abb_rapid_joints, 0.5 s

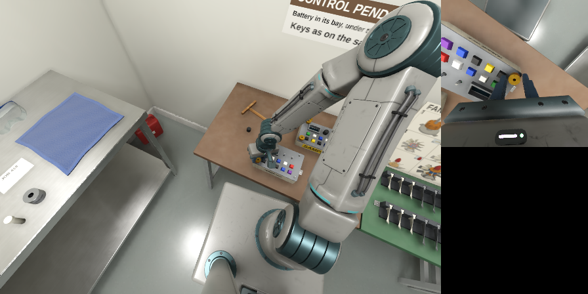R joints 6 40 32 141 -79 20 -113, 347 123 66, 0 0 -100, -52 85 0, 33. Torso joints 572. Base. Camera -16 172 785, 45 16 -88, 33 -94 0
MoveAbsJ [6.4,39.5,32.3,141.0,-79.4,20.3,-113.2], vmax, fine, tool0;
g_MoveTo 32.9;
Set_torso [572.3];
Set_base [0.0,0.0,0.0];

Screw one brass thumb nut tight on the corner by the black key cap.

MoveAbsJ [-1.9,36.9,23.3,141.0,-73.3,14.5,-65.5], vmax, fine, tool0;
g_MoveTo 18.9;
